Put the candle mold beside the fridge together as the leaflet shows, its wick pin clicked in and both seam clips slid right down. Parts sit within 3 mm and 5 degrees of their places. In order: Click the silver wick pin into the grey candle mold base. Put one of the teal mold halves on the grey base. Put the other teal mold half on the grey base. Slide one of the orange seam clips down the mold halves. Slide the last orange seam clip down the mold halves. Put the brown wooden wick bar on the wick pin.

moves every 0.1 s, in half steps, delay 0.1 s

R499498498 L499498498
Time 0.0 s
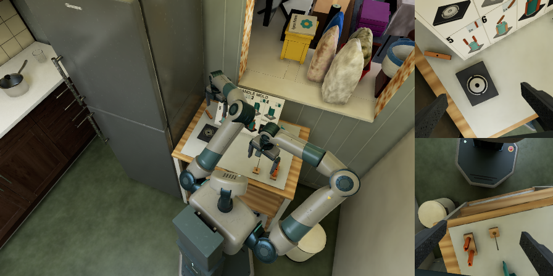C554 R561788416500600500428500569128e623723359 L505802521500600500572500431128e531718442

R499496498 L499494498
R499486498e502492501 L499486498e501492504
R499474496e502478501 L499472496e503478503
R499458496e502462501 L499458496e503462503
R499448496e502454501 L499446496e503454503
R499436496e500448500 L499436496e501450502
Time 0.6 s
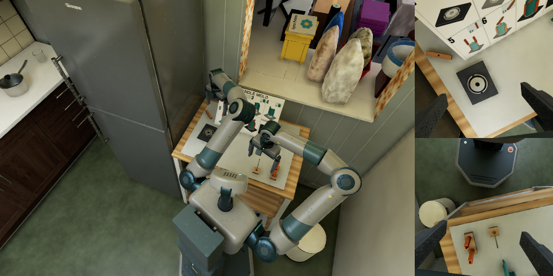C554 R561784416500600500428500569128e623720359 L505798521500600500572500431128e531715442

R499436498e500450500 L499436498e501450502
R499442498e501452502 L499440498e501452502
R499450498e503454503 L499450498e501454504
R499452498e503454503 L499450498e503454503
R499450496e502452501 L499450496e503452503
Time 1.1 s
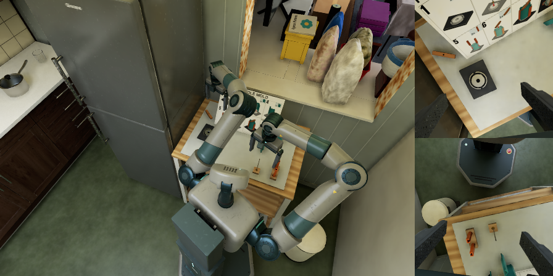C554 R561771416500600500428500569128e623708359 L505785521500600500572500431128e531703441

R499446496e502452501 L499446496e503452503
R499446496e502452501 L499446496e501452504
R499450496e503454503 L499448496e501454504
R499452498e503454503 L499450498e501454504
R499450498e502454501 L499448498e503454503
